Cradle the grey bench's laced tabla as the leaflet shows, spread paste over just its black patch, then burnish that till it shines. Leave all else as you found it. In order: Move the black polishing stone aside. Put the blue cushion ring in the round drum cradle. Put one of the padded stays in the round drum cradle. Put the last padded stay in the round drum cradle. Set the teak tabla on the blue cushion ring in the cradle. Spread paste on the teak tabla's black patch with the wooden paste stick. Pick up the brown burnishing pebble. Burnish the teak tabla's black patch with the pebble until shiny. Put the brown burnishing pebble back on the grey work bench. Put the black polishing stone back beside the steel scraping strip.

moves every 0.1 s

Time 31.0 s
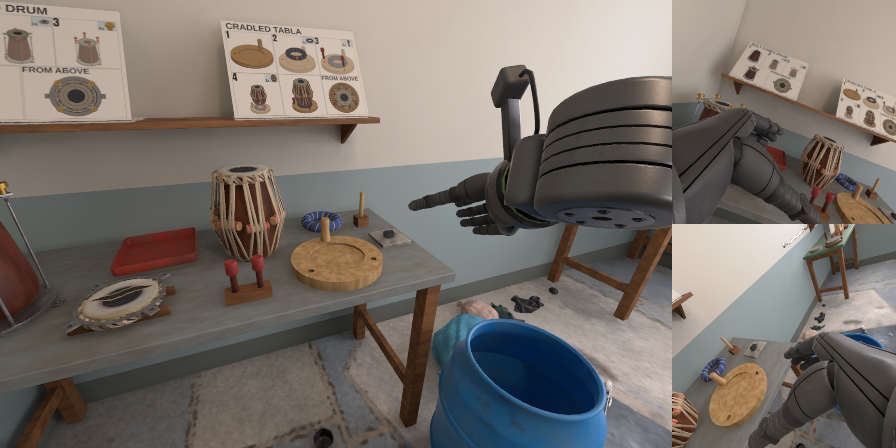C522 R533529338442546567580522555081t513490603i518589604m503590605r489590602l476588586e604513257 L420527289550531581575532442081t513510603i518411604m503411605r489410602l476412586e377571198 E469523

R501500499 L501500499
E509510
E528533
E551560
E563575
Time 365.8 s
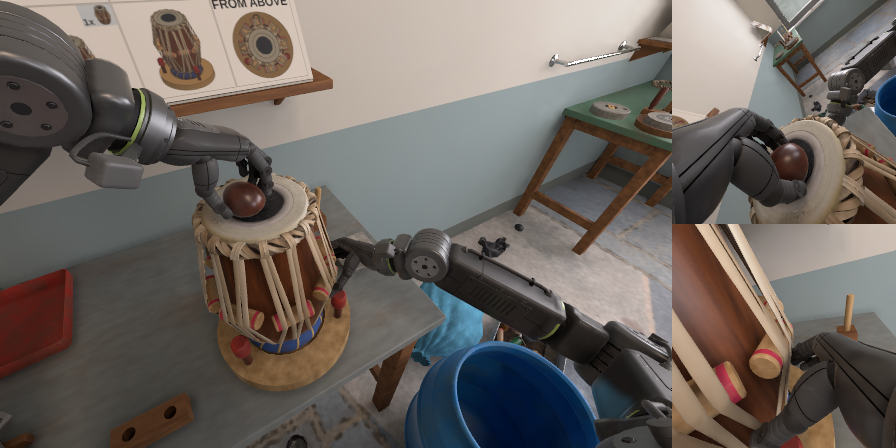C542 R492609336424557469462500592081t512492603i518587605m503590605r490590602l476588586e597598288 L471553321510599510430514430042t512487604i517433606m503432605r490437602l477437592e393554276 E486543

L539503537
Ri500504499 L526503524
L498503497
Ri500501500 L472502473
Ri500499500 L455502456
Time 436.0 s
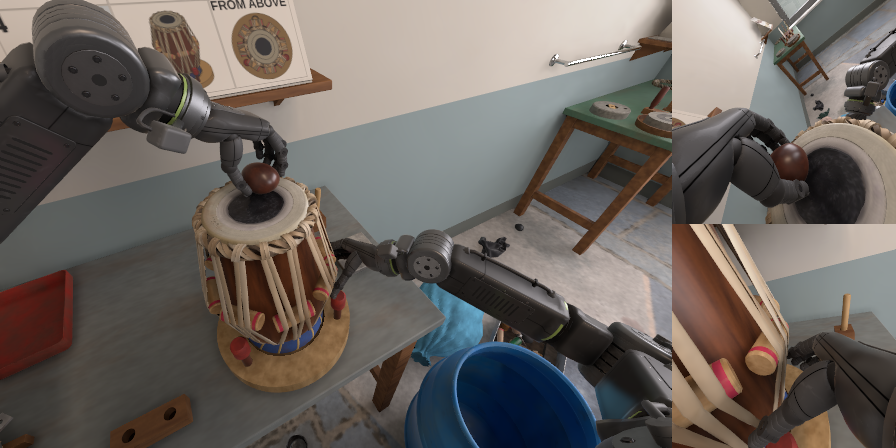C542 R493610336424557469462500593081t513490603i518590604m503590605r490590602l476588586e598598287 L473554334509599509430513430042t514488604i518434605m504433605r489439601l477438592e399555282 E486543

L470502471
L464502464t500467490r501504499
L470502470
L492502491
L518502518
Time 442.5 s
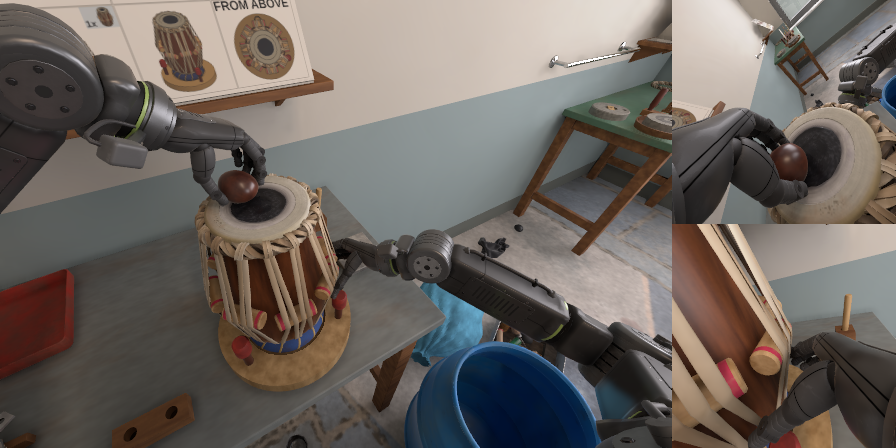C542 R494610336424557469462500593081t513490603i518590604m503590605r490590602l476588586e599598288 L469554331510599509430514430042t513488604i517434605m503433605r489438601l477438592e394556277 E486543

L530503528
L499502497
L470502468
L453502453
L465502465
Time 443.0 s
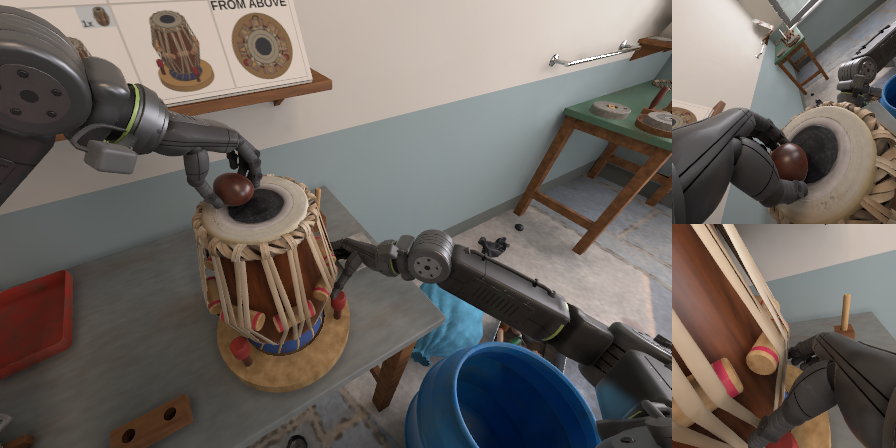C542 R494610336424557469462500593081t513490603i518590604m503590605r490590602l476588586e598598287 L464554326510599510430514430042t513488604i517434605m503432606r489438601l477438592e392556276 E486543

L496502496
L526502525
L544502543
L535503533
L510503508
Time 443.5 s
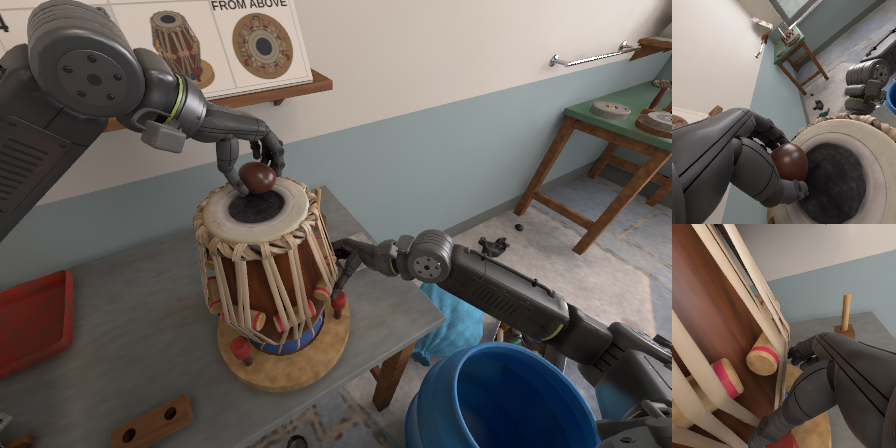C542 R493610336424557469462500593081t513490603i518590604m503590605r490590602l476588586e598598287 L472554334509599509430513430042t513488604i517434605m503433606r489438601l477438592e399555282 E486543

L482502480
L462502462
L465502465
L484502485
L511502511
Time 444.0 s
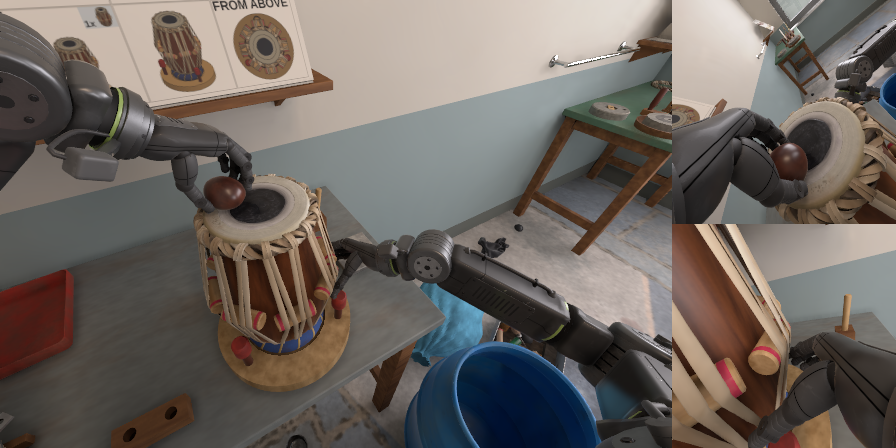C542 R494610336424557469462500593081t513490603i518590604m503590605r490590602l476588586e599598288 L464554326510599510430514430042t513488604i517434605m503432606r489438601l477438592e391557274 E486543

L533502532
L534503532
L520503517
L495502493
L472502471
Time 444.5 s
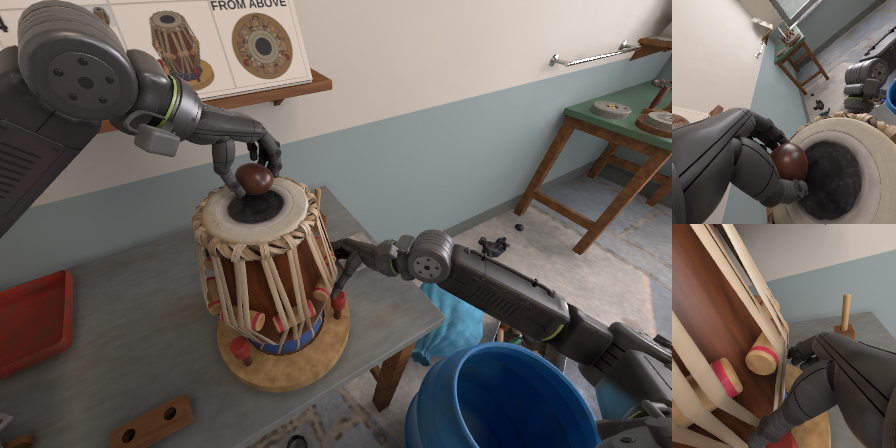C542 R493610336424557469462500593081t513490603i518590604m503590605r490590602l476588586e598598287 L470554332510599510430513430042t513487604i517434605m503432605r489438601l477438592e398555280 E486543

L466502467t501468490m501513497r501503500
hold
L499502499
L523502523
L532502531
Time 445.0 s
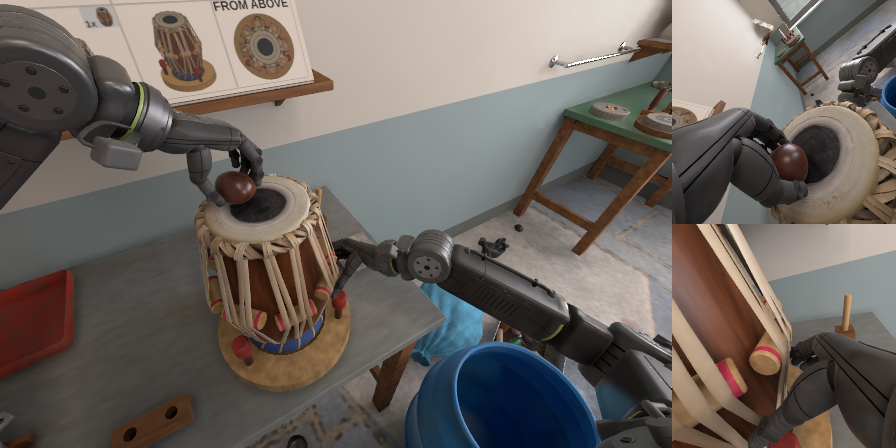C542 R494610336424557469462500593081t513490603i518590604m503590605r490590602l476588586e599598288 L468554330510599510430514430042t513488604i517434605m503433605r490438602l477438592e393556277 E486543

L527503525
L506502503
L480502479
L468502468
L470502471
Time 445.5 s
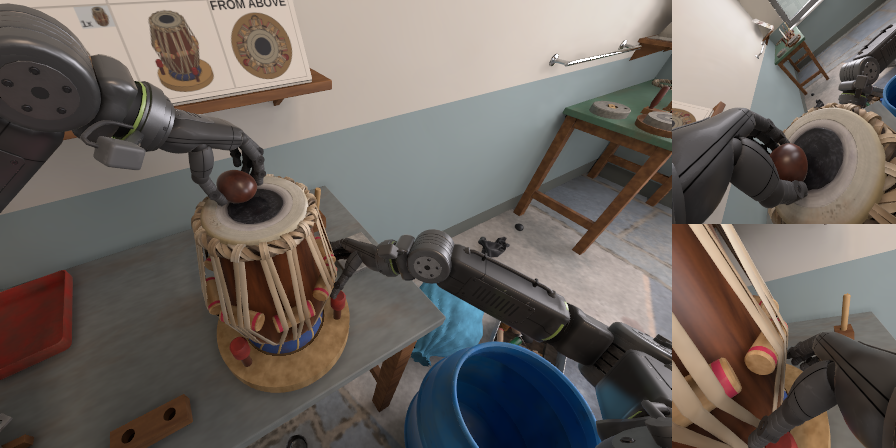C542 R494610336424557469462500593081t513490603i518590604m503590605r490590602l476588586e598597287 L465554328510599510430514430042t512488604i517434605m503433605r490437602l477438592e393556276 E486543

L490502490
L516502516
L531502530
L532503530
L514502511
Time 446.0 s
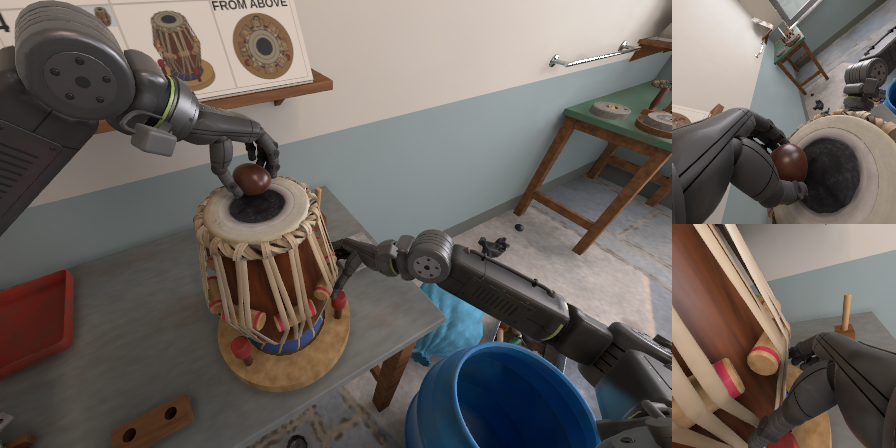C542 R493610336424557469462500593081t513490603i518590604m503590605r490590602l476588586e598598287 L472554334509599509430513430042t512488604i517435605m503433605r490438602l477438592e398555280 E486543

L486502485
L469502469
L465502466
L483502483
L511502511
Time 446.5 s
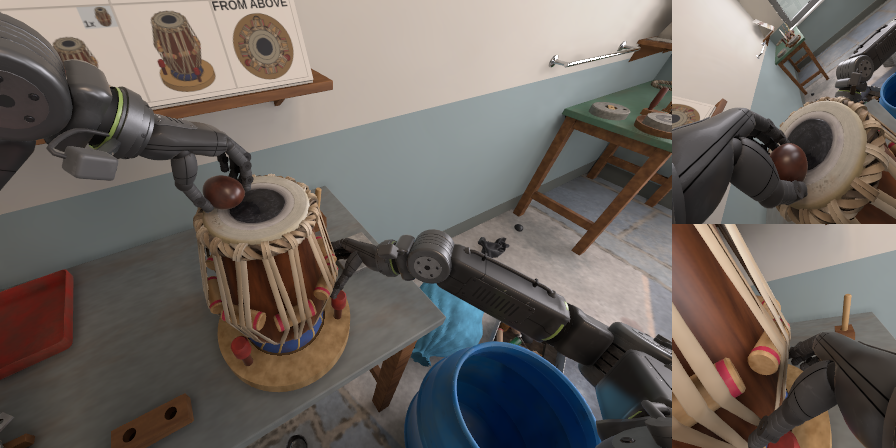C542 R494610336424557469462500593081t513490603i518590604m503590605r490590602l476588586e599598288 L464554326510599510430514430042t512488604i517435605m503433605r490438602l477438592e391557274 E486543

L531502530
L536502534
L519503517
L490502489
L470502469
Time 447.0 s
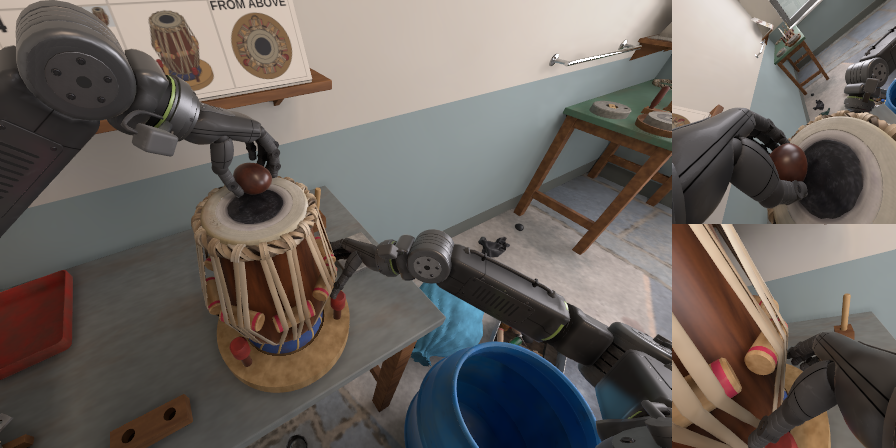C542 R493610336424557469462500593081t513490603i518590604m503590605r490590602l476588586e598598287 L469554332510599509430513430042t512488604i517434605m503433605r490437602l477438592e397555280 E486543

L463502463
L479502479
L507502507
L529502529
L538503536
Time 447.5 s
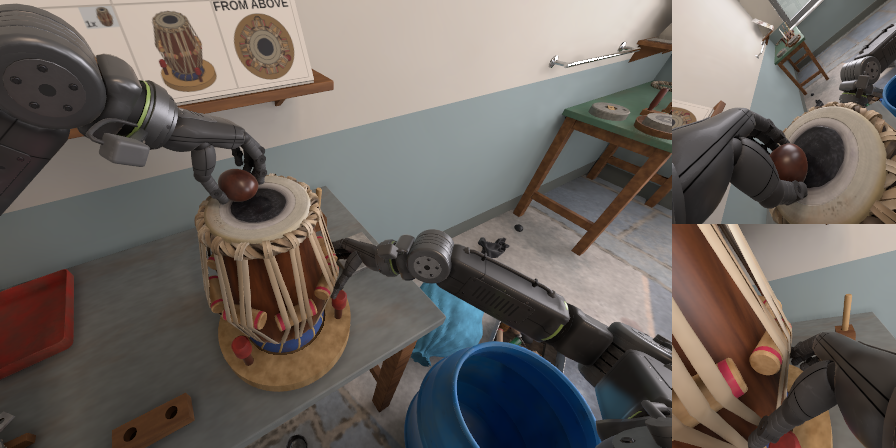C542 R494610336424557469462500593081t513490603i518590604m503590605r490590602l476588586e598598288 L469554332510599509430514430042t512488604i517435605m503433605r490438602l477438592e394556277 E486543

L522503520
L493502491
L470502470
L462502462
L477502477
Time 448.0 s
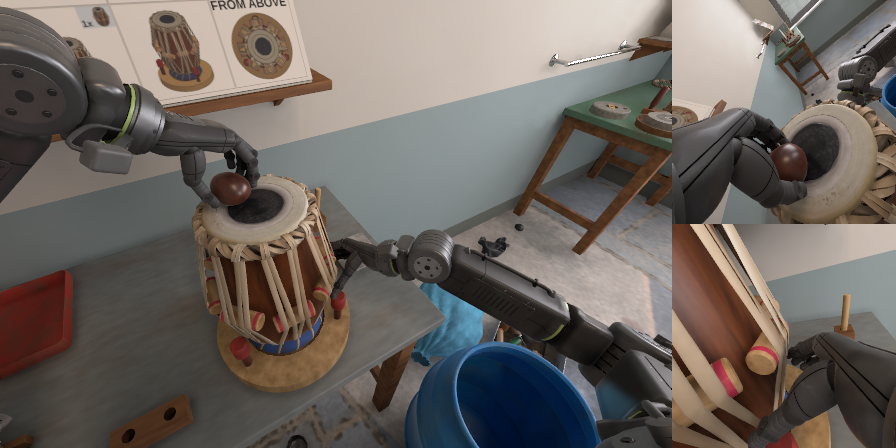C542 R494610336424557469462500593081t513490603i518590604m503590605r490590602l476588586e598598287 L464554326510599510430514430042t512488604i517434605m503433605r490437602l477438592e392557275 E486543

L506502506
L523502522
L522502521
hold
hold
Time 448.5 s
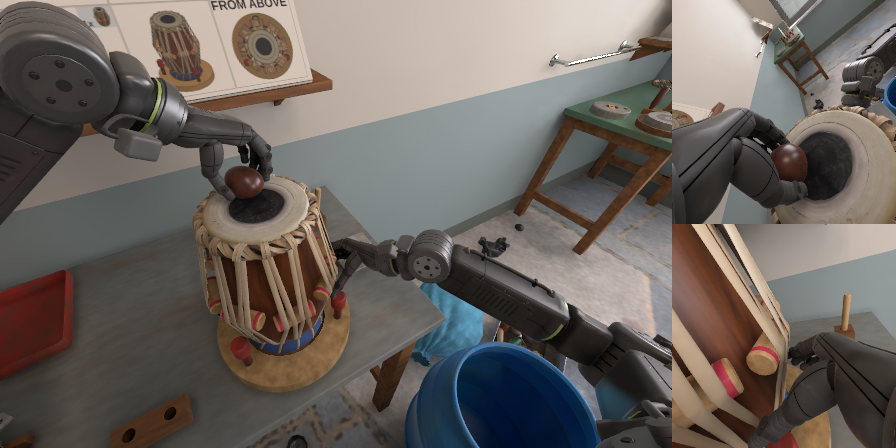C542 R493610336424557469462500593081t513490603i518590604m503590605r490590602l476588586e598598287 L469554332509599509430513430042t512488604i517435605m503433605r490438602l477438592e395556279 E486543

Lt503467490i499518496
hold
Le499497499
L501501499
L500500499t501482497i499509499m501506499r500502500e497494498
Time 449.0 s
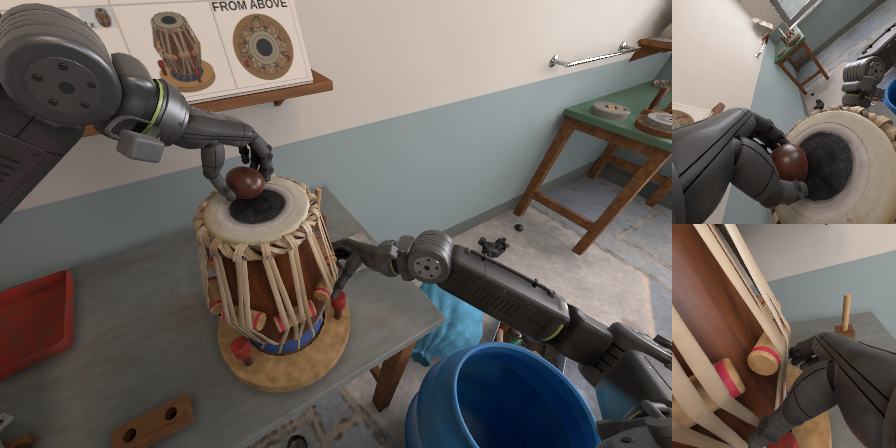C542 R494610336424557469462500593081t513490603i518590604m503590605r490590602l476588586e598598287 L469554332509599510430513430042t513488604i517435605m503433605r490438602l477438592e395555279 E486543

Lt499500500i501500500m500501500r500500501
Lt500501500i500499500m500499500r500499500l500499500
Lt500501500i500498500m500498500r500498500l500498500
Lt500501500i499498500m500497500r500497499l500497500
Lt500501500i500497500m500497500r500496500l500496500
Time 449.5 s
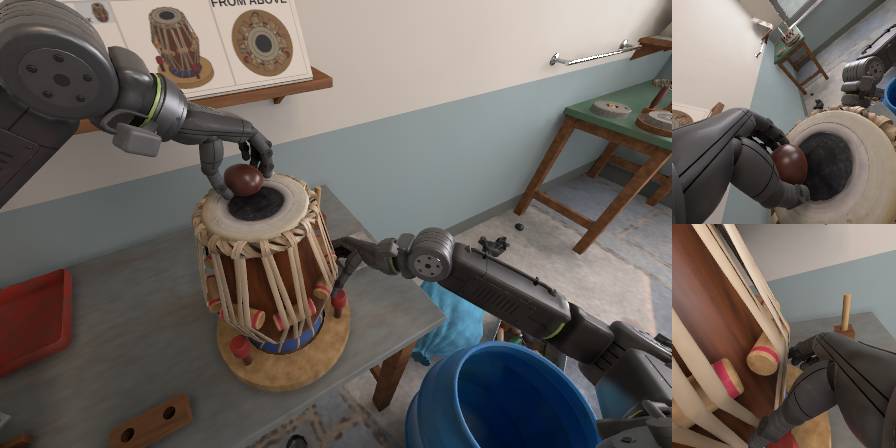C542 R494609336424557469462500593081t513490603i518590604m503590605r490590602l476588586e598597288 L469553332509599509430513430048t513492604i517432605m503430605r490435602l477436592e395553278 E486543

Lt500507500i500493500m500493500r500491500l500488500
Lt500505500i500495500m500496500
Lt500503500i500497500m500498500
Lt500499500
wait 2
L499498499
L498496500e498495498
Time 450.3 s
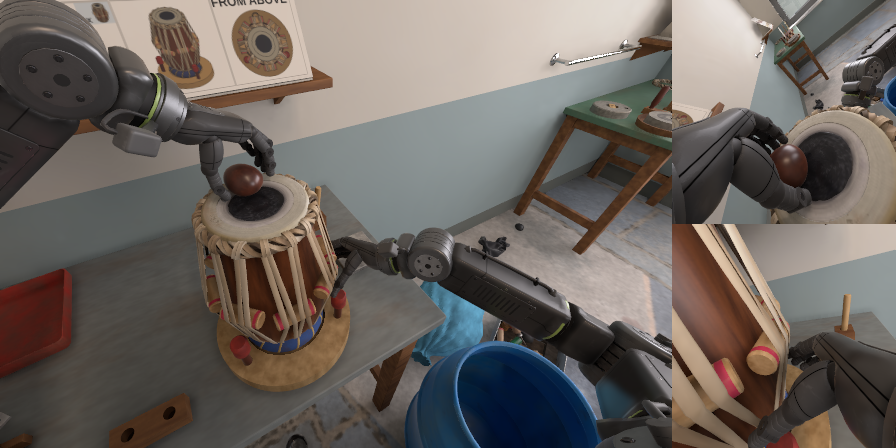C542 R494609336424557469462500593081t513490603i518590604m503590605r490590602l476588586e598597288 L469553332509599509430513430056t513495604i517427605m503426605r490427602l477424592e395553278 E486543

L498496500501501499500e497494497
hold
hold
L500500498500500500500
hold
Lt500494500i500505500m501505500r500505500l500505500
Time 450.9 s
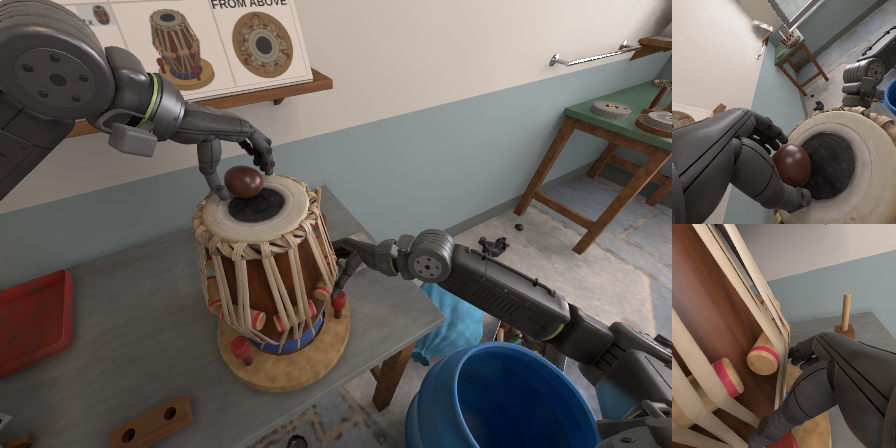C542 R494609336424557469462500593081t513490603i518590604m503590605r490590602l476588586e598597287 L468553332510599510429514431056t513495604i517427605m503426605r490427602l477425592e394552277 E486543

L500499499
Lm500505500r500505500l500504500
Lt500500501i500505500m500505500r500505500l500504500
Lt500501500i500505500m500505500r500505500l500505500
Lm500502500r500505500
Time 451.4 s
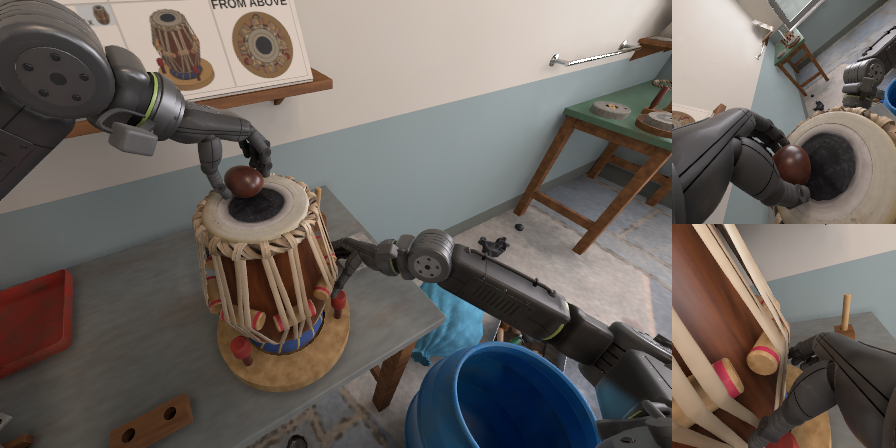C542 R494609336424557469462500593081t513490603i518590604m503590605r490590602l476588586e598597287 L468553332510599510429514431046t513492605i517434605m503433606r490435602l477433592e394552277 E486543

Lt500493499i500502499l500504500
Lt501479497i500507499m500503499
Lt502467493i500513498m500507498
Lt503467491i500516497m500509497
Lt503468491i500520496m500513497r500503500l500502500
Li499521496m501514497r500505499l500503500
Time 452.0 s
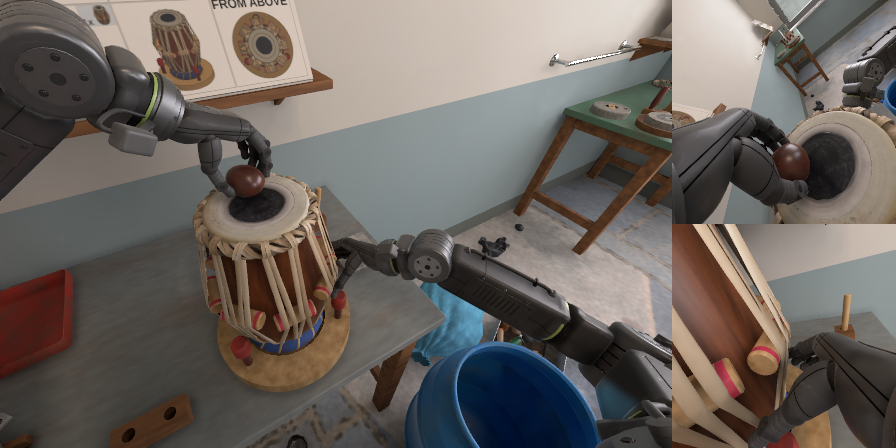C542 R494609336424557469462500593081t513490603i518590604m503590605r490590602l476588586e598597287 L468553332510599510429514431042t513487604i518433605m503432605r489437602l477436592e394552277 E486543

Lt502469491
hold
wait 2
L499501499500499500500t500475494i500516497m500511498r501502500
L499502499t500477495i500515497m500510498
hold
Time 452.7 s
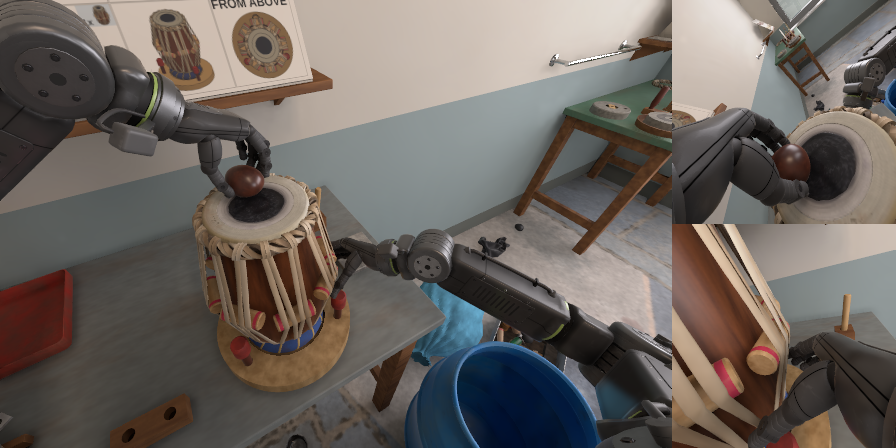C542 R494609336424557469462500593081t513490603i518590604m503590605r490590602l476588586e598597287 L468553332510599510430514430042t513488605i518434605m503433606r490439602l477439592e394552277 E486543

L497503496t500473493i499516496m501511497
L483502482t501470492i499518496m501512497r500503500
L472502470t501467491i499520496m501513497
L483502481r500504499
L507502505r500504499
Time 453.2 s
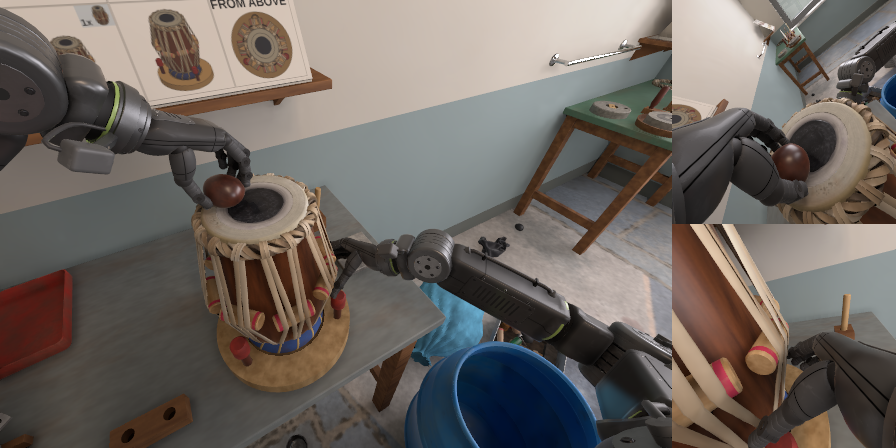C542 R494609336424557469462500593081t513490603i518590604m503590605r490590602l476588586e598597288 L463553326510599511430515430042t513488605i518434605m503432606r489438602l477439592e388553271 E486543

L531502530
L541503539
L522503520
L494503492
L467502467
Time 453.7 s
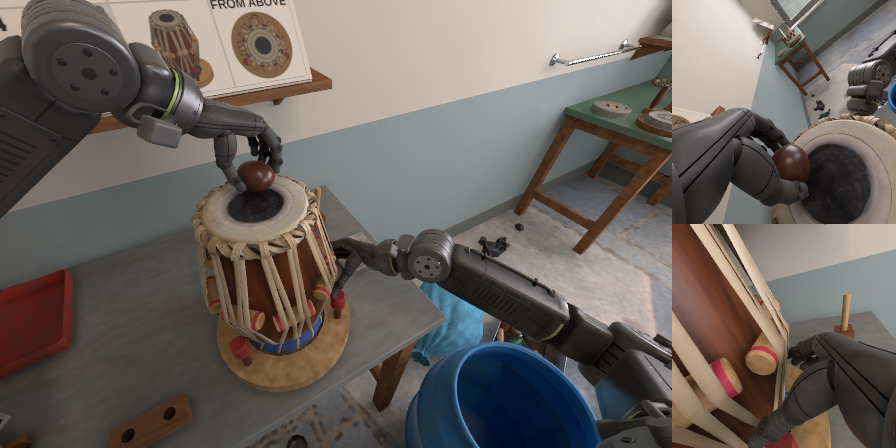C542 R493610336424557469462500593081t513490603i518590604m503590605r490590602l476588586e598597287 L471553334510599510430514430042t512488605i517434605m503433606r489439602l477439592e396552279 E486543

L458502460
L478502479
L508502508
L534502533
L542503540
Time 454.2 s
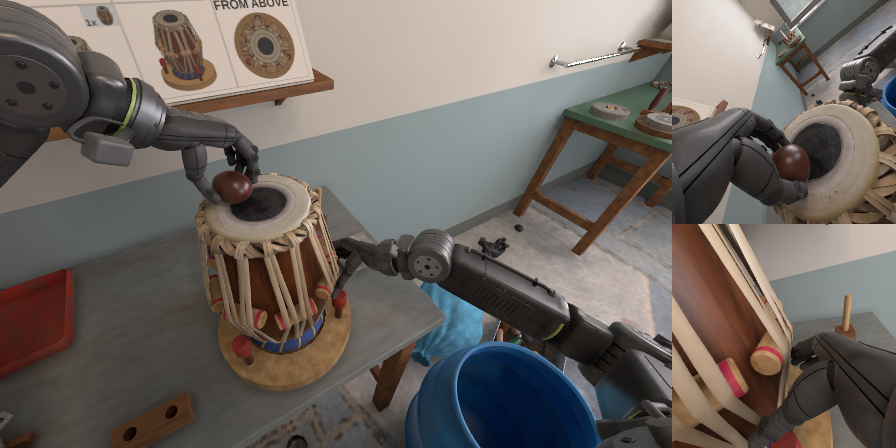C542 R494609336424557469462500593081t513490603i518590604m503590605r490590602l476588586e599598288 L467553330510599510430514430042t512488605i517435605m503433606r489439602l477439592e393553277 E486543

L520503518
L490503488
L464502464
L457502458
L480502481
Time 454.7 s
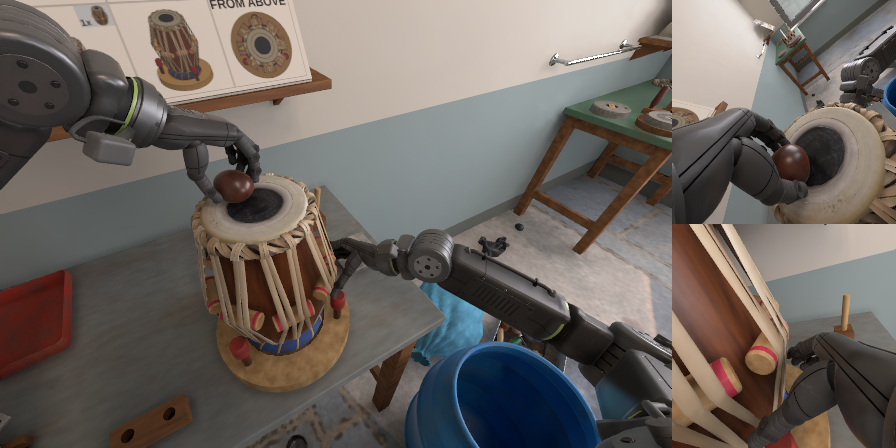C542 R493609336424557469462500593081t513490603i518590604m503590605r490590602l476588586e598597287 L465553329510599510430514430042t512488605i517434605m503433606r489439602l477439592e390554273 E486543

L512502512
L537502536
L542503540
L517503514t503466490
L485502484
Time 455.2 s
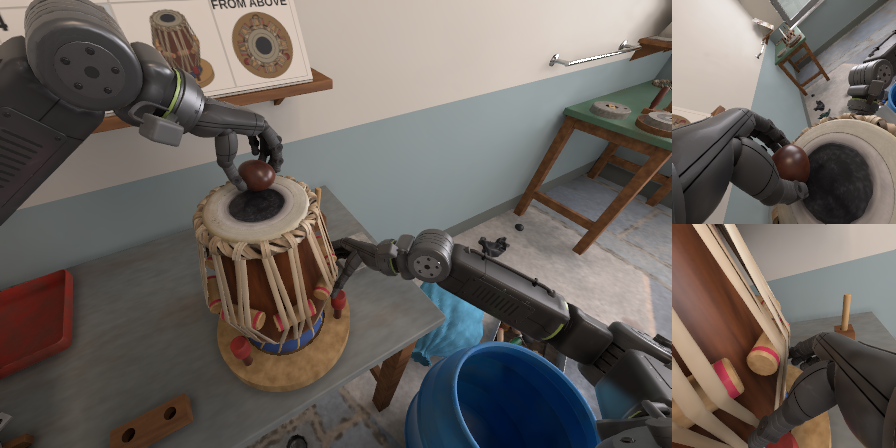C542 R493610336424557469462500593081t513490603i518590604m503590605r490590602l476588586e598597287 L472553336510599509430513430042t512488605i517435605m503433606r489439602l477439592e398553281 E486543

L463502463
L461502461
L487502487
L517502516
L535502534
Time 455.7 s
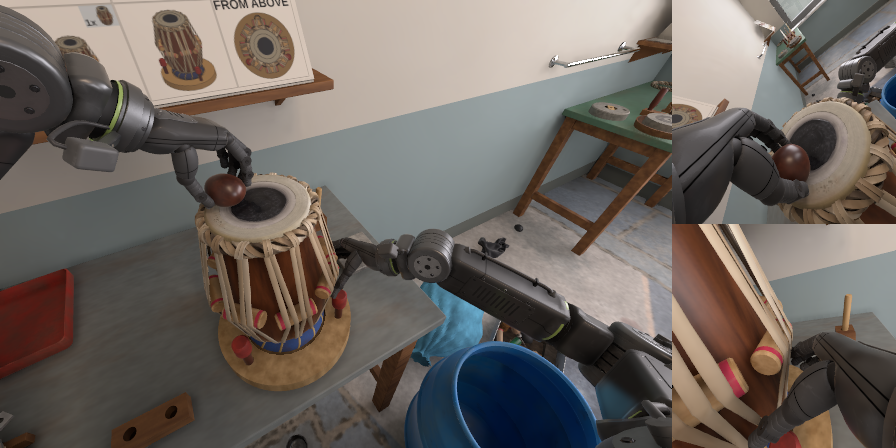C542 R494609336424557469462500593081t513490603i518590604m503590605r490590602l476588586e599597288 L463553327511599511430515430042t513488605i517434606m503433606r489439602l477439592e392555275 E486543

L534502532
L508503506
L480503480t501467490r501503500
L467502467
L471502472
